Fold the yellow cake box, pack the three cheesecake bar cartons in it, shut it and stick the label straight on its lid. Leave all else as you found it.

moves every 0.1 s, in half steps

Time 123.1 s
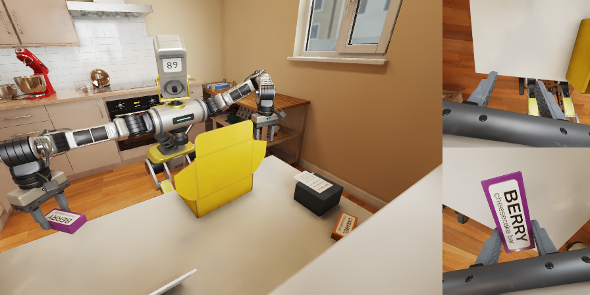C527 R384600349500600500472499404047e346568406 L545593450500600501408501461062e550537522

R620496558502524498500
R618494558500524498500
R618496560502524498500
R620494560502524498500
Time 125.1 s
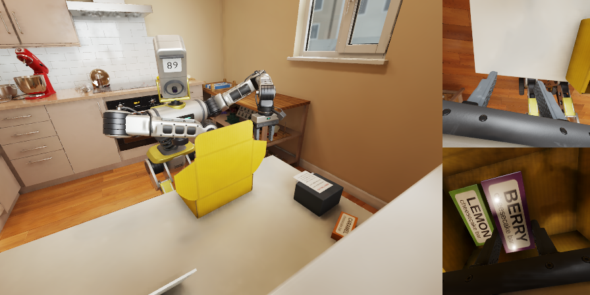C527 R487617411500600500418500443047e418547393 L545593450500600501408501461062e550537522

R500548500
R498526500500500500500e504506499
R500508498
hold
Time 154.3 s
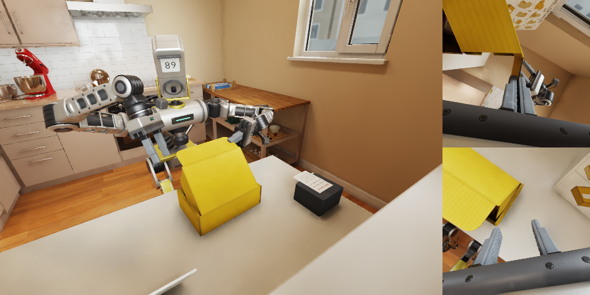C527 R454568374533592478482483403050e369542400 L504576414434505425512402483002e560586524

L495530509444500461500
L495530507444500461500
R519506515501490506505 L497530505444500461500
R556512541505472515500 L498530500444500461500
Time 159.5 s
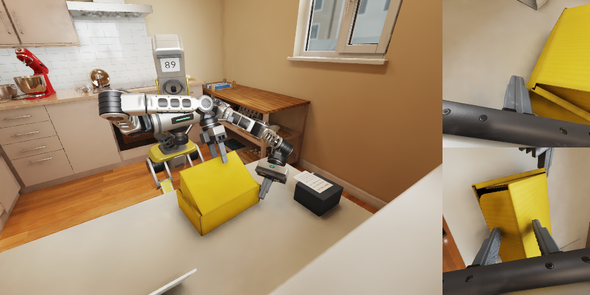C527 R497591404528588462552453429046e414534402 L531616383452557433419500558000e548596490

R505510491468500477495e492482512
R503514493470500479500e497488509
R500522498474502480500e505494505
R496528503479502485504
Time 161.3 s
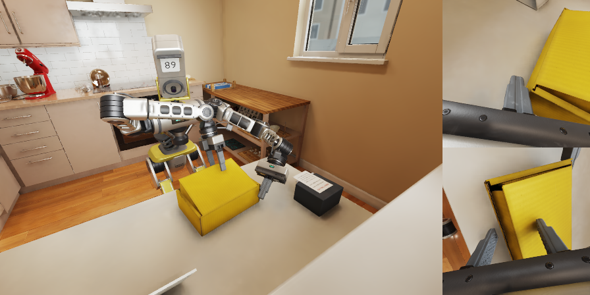C527 R493601408519595474555468423065e415537400 L531616383452557433419500558000e548596490

R494540509524500518500 L504492501500498500500
R495540505514500512500 L518454511496494503500
R496526503507500505496 L533412525489488508510
R499488496 L540394544483482517507
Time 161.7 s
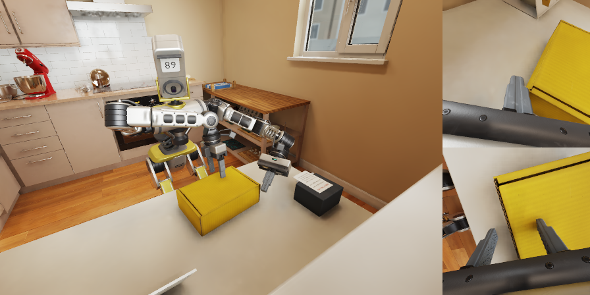C527 R492608409511598486557482420065e418542398 L534606385454554429416500554009e551594494

R500454486500500502483 L541400558479476528508e535496585
R500440467 L540408566475468543500
R497448450500500500488 L540416568474462557513
R493460438498500498500e480490500 L541426562477460565500
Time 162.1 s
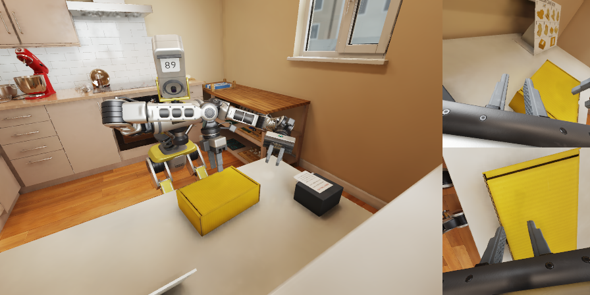C527 R492597403510598486558483420036e415540399 L543586399461527412408481535025e557595515

R492466434498500498488e482492499 L542436552480460569500
R492468434 L543454537487462573500
R493468436498500498488 L545474523494468572500
R495476448 L537492514498476559500
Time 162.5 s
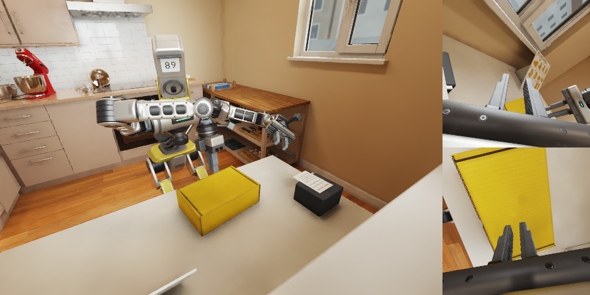C527 R490590389511598485557481420012e412539398 L552576407480502402423438514025e558595530

R495482462 L528504511497482543500
R497486470 L526512512498484535500
R497486470498500500488 L526514510500484535500
R497486472 L522514508500486533500e503478516
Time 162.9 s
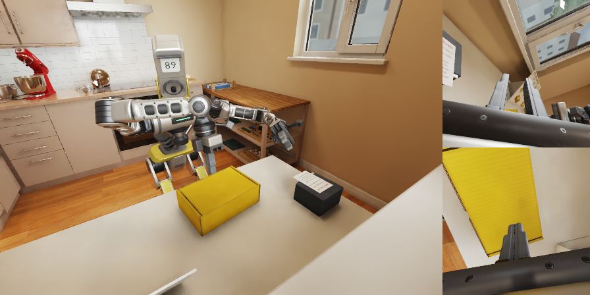C527 R490587382512598484557480421000e412539398 L558577410493497400442418506025e559590536

R497488474 L518518509499488531500e492526512
R498488476 L520524511499488529500e485554507
R498490478 L524526510499488527500
R498488478 L522522510499488527500
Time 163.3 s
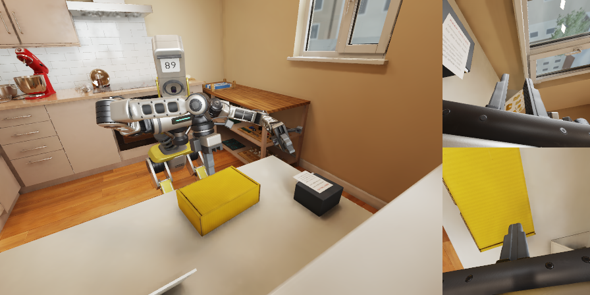C527 R489584377512598484557480421000e412539398 L562581411501496400458409503025e557597537

R498490478500500498500 L522526512499488529500
R500494486 L534550518500482545500
R499498494 L545574526498474559500
L539564524500478547500
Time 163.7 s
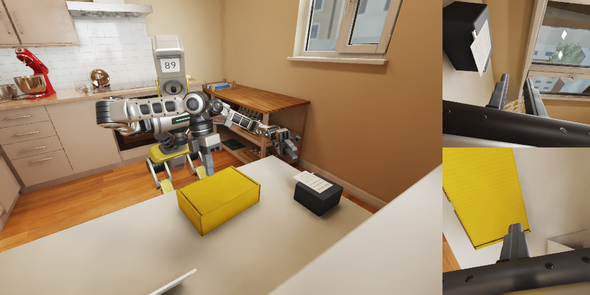C527 R489583373513598484557479421000e412540398 L569592416516498401491400500025e548614538

L518528511500490520500
hold
hold
hold
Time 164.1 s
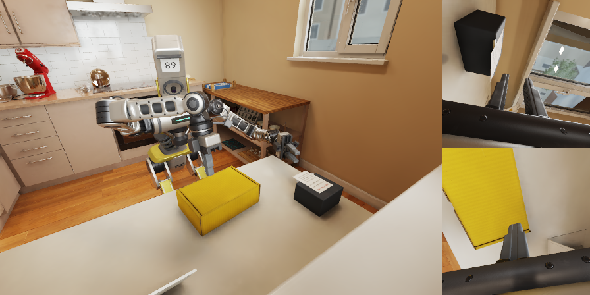C527 R489583373512598484557479421000e412540398 L572595417521500402500400500025e545618538

L500500500
L502510498
L502536489e495506497
L503554481e492512491
L504552477e493512485
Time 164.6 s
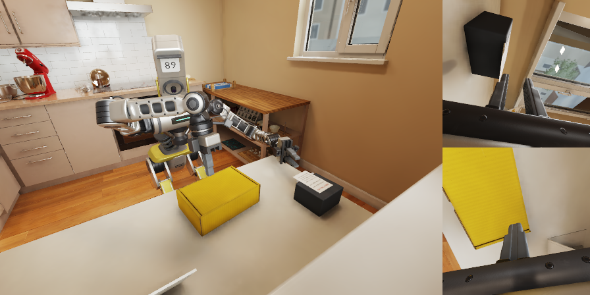C527 R489583373512598483557479421000e412540398 L572602415521500402500400500025e544620537

L505538473500500500497e496508476
L508524464e500504467
L509512460e505500460
L509506460e506498462
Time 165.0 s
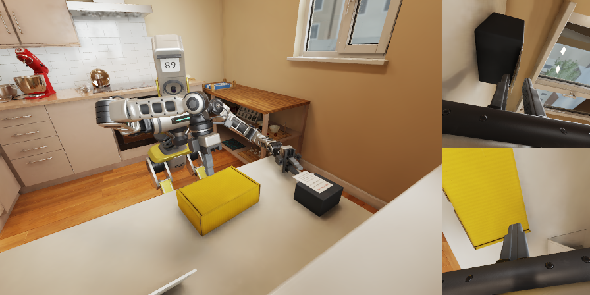C527 R489583373512598483557479421000e412539398 L574608408521500402500400500022e544620530

L507502470e505496469
L503500485e501498484
L501500496500500500497e499500496
hold
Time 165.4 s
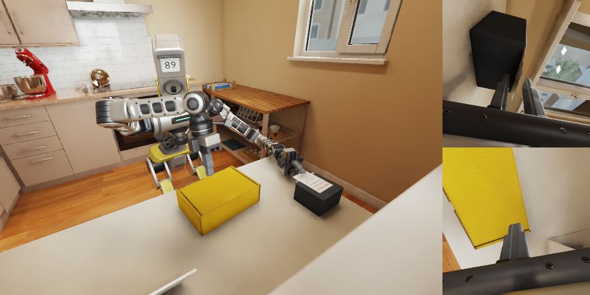C527 R489583373513598483557479421000e412539398 L575608404521500402500400500020e545620526

L500498500500500500480
hold
hold
hold
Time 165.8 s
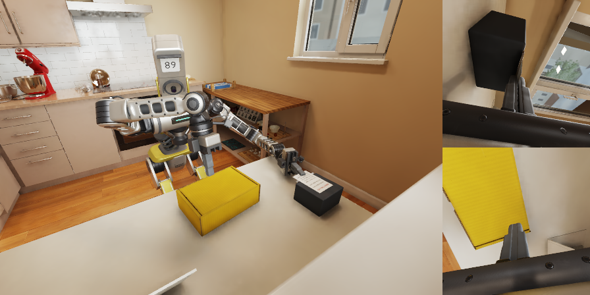C527 R489583373512598484557479421000e412539398 L575608404521500402500400500000e545620526

hold
hold
L500490500509500506500e505494495
L500476500518500511500e512486490
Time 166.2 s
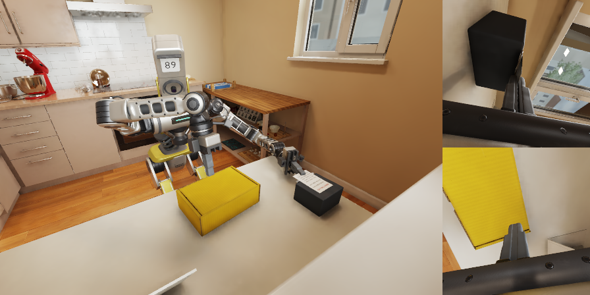C527 R489583373512598484557479421000e412539398 L575606404521505402503400496000e545620526

L500456500e514482489
L498440502500500500500e511484492
L496420503477500494500e503494495
L494402503456502490500
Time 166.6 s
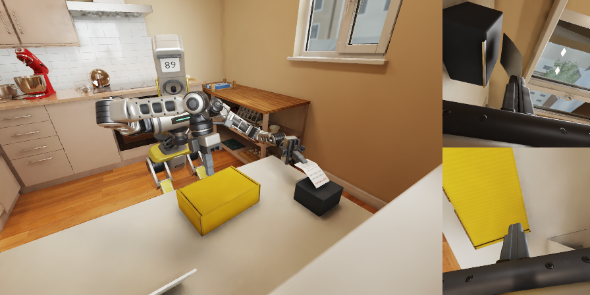C527 R489583373513598483557479421000e412539398 L574592404520497402502400503000e547617524

L492392514443504488500
L494388525439502488500
L499390539439498488500
L502400544441494490500
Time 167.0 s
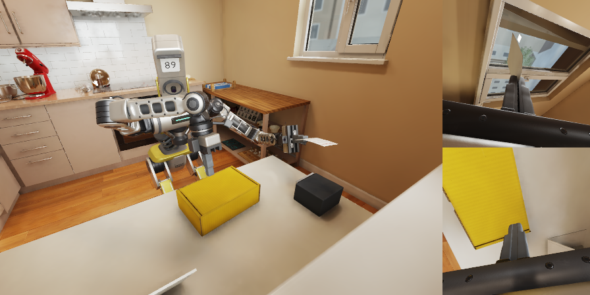C527 R489583373512598484557479421000e412539398 L573568410518454413494411546000e546618523

L502438532462494494500
hold
L500498502
hold
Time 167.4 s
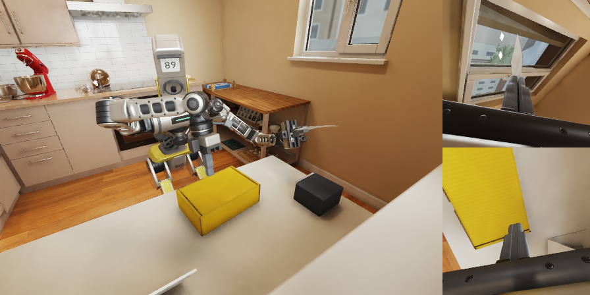C527 R489583373512598484557479421000e412539398 L574563413519445419491417555000e545620522

hold
hold
L500500498
L499500496
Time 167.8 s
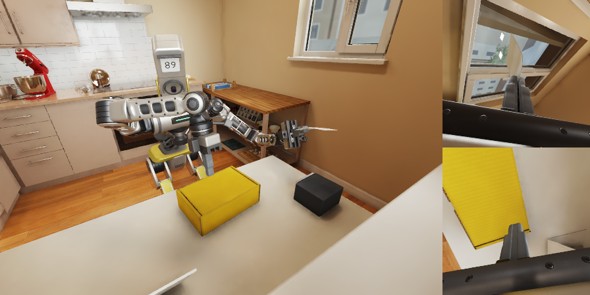C527 R489583373512598484557479421000e412539398 L574563413519445419491417555000e545620522

hold
hold
hold
hold
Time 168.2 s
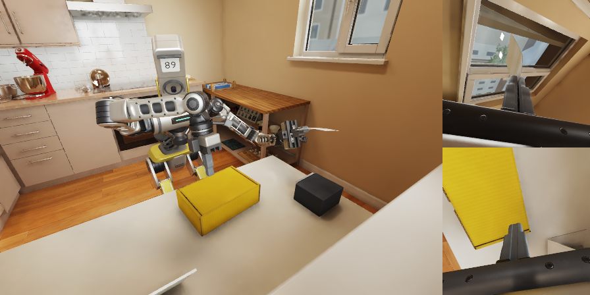C527 R489583373512598484557479421000e412539398 L573563412519445419491417555000e545620522

hold
Le514484510
Le521474515
Le521472515
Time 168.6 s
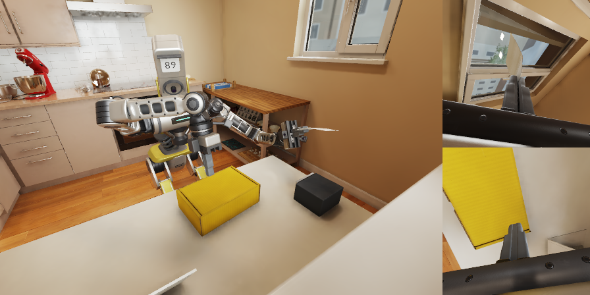C527 R489583373512598484557479421000e412539398 L574563412519445419491417555000e547617523

Le521470515
L500500500e525464516
Le525460514
L501502496501498504500e515472505
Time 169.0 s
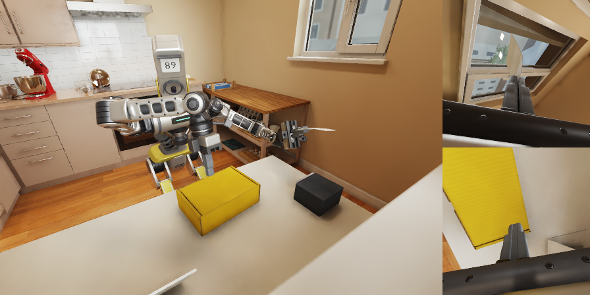C527 R489583373512598484557479421000e412540398 L574563412520445419491417555000e552610526

L501512484502492514500e493512483
L497522470506486521500e475540464
L494526465508486525500e479532459
L478536455516488524500e498498466
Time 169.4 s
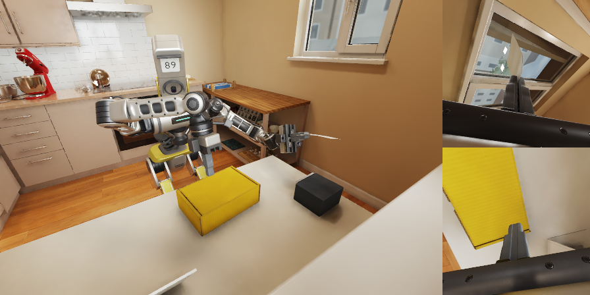C527 R489583373512598483557479421000e412539398 L573568406535453419500414550000e549614520

L458552445527490524500e512474463
L437558440533492525500
L412552440530496521500
L391540446525500516500
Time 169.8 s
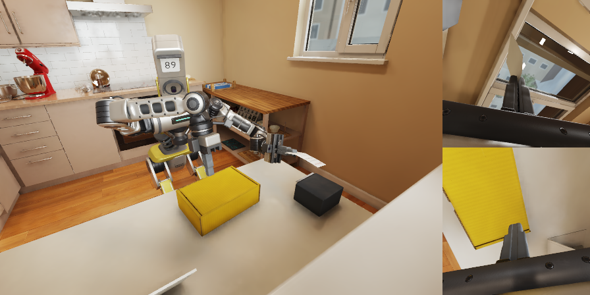C527 R489583373512598483557479421000e412539398 L560578395544474414511406533000e550610511

L379528457520504511500
L374522467519506507500
L372520476519508503500e471504438
L369518483518508501500e467502439
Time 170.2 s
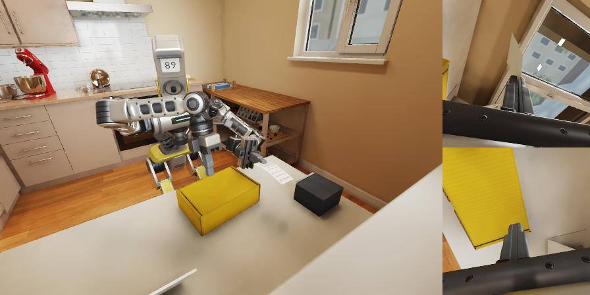C527 R489583373512598484557479421000e412540398 L530584387541492409517403517000e544612497

L369518493518510497500e464504443
L369518503517512493500e460506448
L370522513519512491500e459508452
L370522521518512489500e455506453
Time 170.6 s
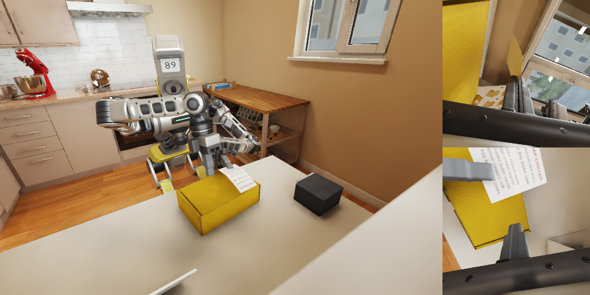C527 R489583373512598484557479421000e412540398 L505588388534501406514401504000e535613485

L371522529518512485500
L393520527516512487500
L442512516
hold
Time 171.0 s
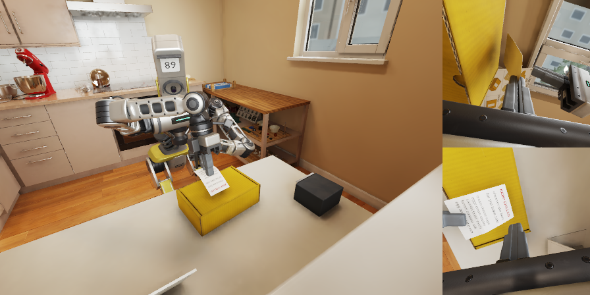C527 R489583373512598483557479421000e412539398 L483592393528508404505400493000e527614478

L502500500500500500500
hold
L502508498
L506526497
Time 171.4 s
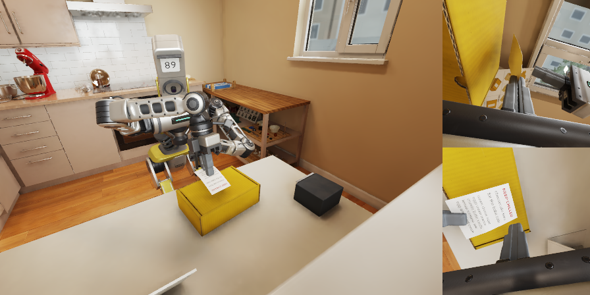C527 R489583373512598484557479421000e412539398 L484593393528508404505400493000e527615478

R507510503 L506540497
R524534508 L506540497
R537556514 L502534498500502500500
R537564512 L502530500
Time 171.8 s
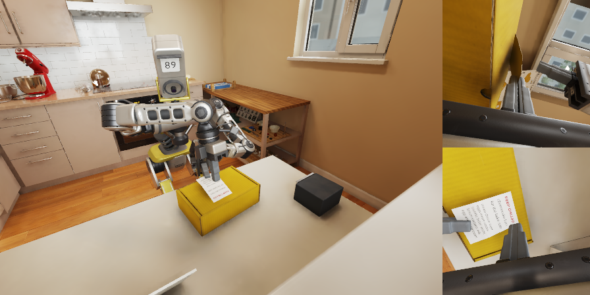C527 R494591375512598484557480421000e416542398 L485601393527508404505400493000e527618482

R526566510498498500500 L500524502
R513568506
R504562501500500500500
R500548500
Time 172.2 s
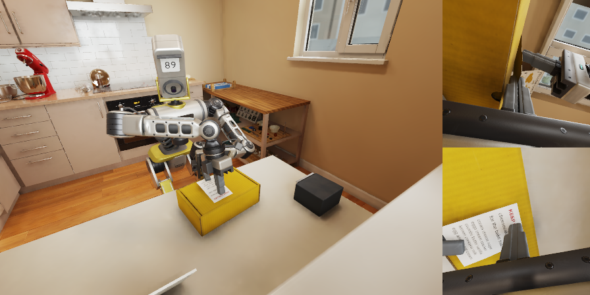C527 R496603376512598483558479421000e419548396 L485603393527508404505400493000e528619484

R498530500 L500500500500500500510
R498514500 L500500500500500500509
hold
hold
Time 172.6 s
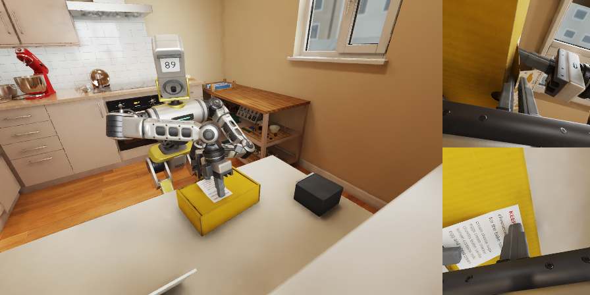C527 R496606376513598483557479421000e418549396 L485603393527508404505400493008e528619484

L498500511500500500506
L490496536
R498506500 L488486557498504498513e515502518
R498496500 L502454555487518496500e549484534
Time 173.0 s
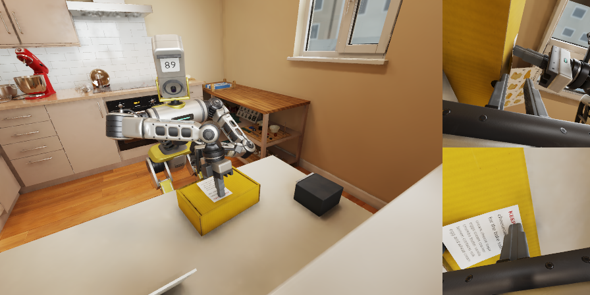C527 R496606376513598483557479421000e418549396 L483601399526507404505400494026e529620485

R495488505 L524430544477528496518e577466557
R492486512 L542426541475534496500
R485490519 L550434544477536498515
R477498530e475484498 L557442547482536499500
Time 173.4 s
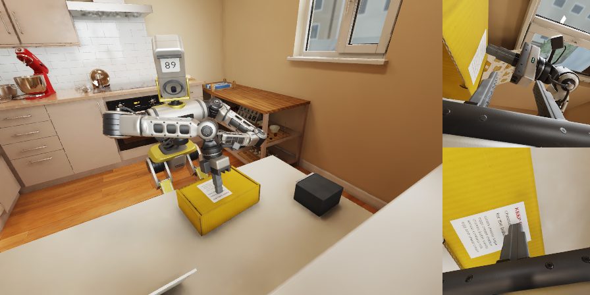C527 R494604379512598483558479421000e416548396 L492585410500489401504401511059e547611502

R475500533e473484499 L550454540486530499500
R482502524e482490499 L526476522492516499500
R492510510 L507494505
R496518503
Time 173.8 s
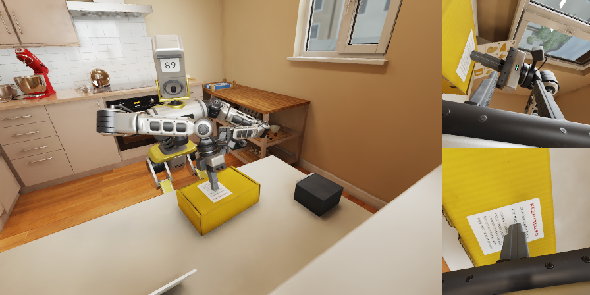C527 R491605384512598483558479421000e412546395 L497581414489484402505401515059e554604517

R498518502 L500500500
R500512502
R500504502
R498494502
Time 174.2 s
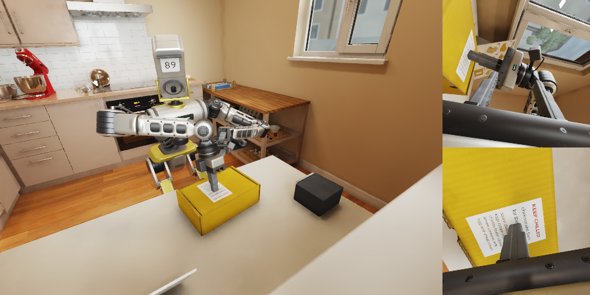C527 R491606384512598483558479421000e412546395 L497581414490484402505401516059e554604517

R497486507
R492486512
R485492519
R477498530
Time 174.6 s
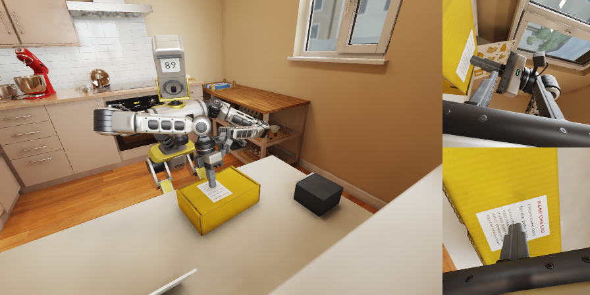C527 R489604386512598483558479421000e410545395 L497581414490484402505401516059e554604517

R475500533
R484504523
R492510512
R497518505
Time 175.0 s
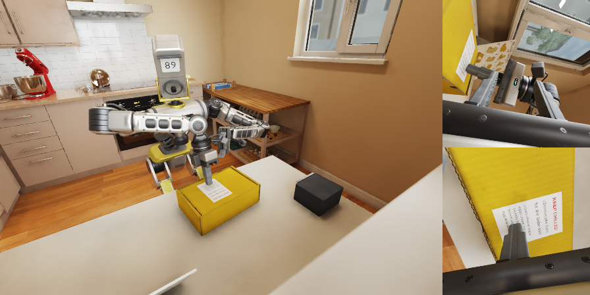C527 R485606391512598483558479421000e407544395 L497581414490484402505401516059e554604517

R498520500
R500512500
R498492498
R491452494
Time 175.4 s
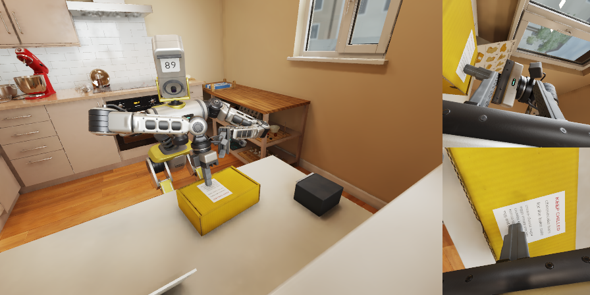C527 R485605391512598483558480421000e407544395 L497581414490484402505401516059e554604517

R472418481500500500522
R443416463e440472507
R420434447500500500538e419484504
R408444441e415496503
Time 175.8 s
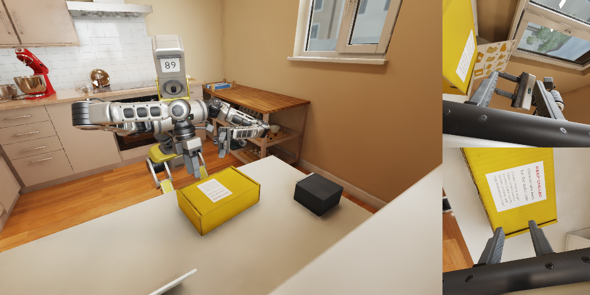C527 R471589383513598483558479421041e395540396 L497581414489484402505401516059e554604517

R408448441500500500519e419502504
R408448439e424506507
R420458449e443506508
R457478473
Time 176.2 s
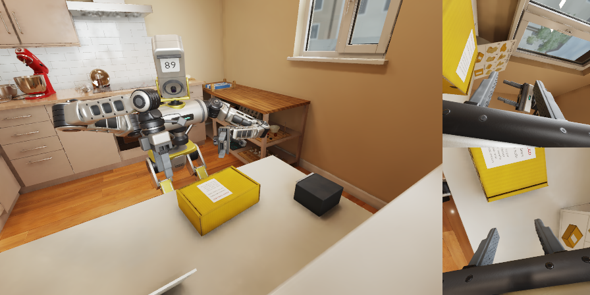C527 R454579371513598483558479421060e379541397 L497581414489484402505401516059e554604517

R489494494
hold
hold
hold
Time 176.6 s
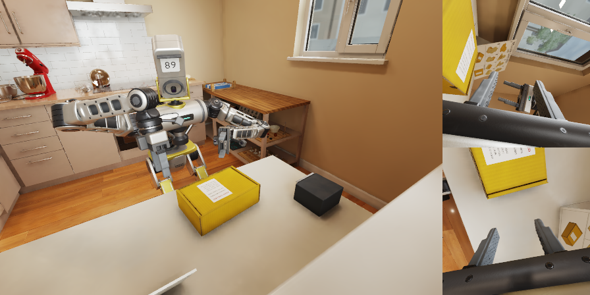C527 R453579371513598483558479421060e378541398 L497581414490484402505401516059e554604517

hold
hold
hold
hold
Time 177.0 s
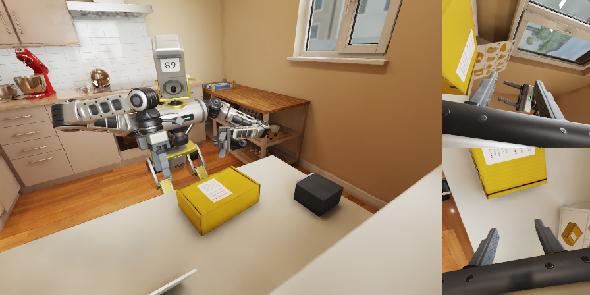C527 R453579371512598483558479421060e378541398 L497581414490484402505401516059e554604517

hold
hold
hold
hold
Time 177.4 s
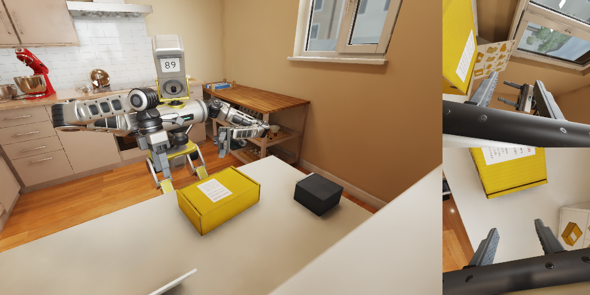C527 R453579371512598483558479421060e378541398 L497581414490484402505401516059e554604517

done
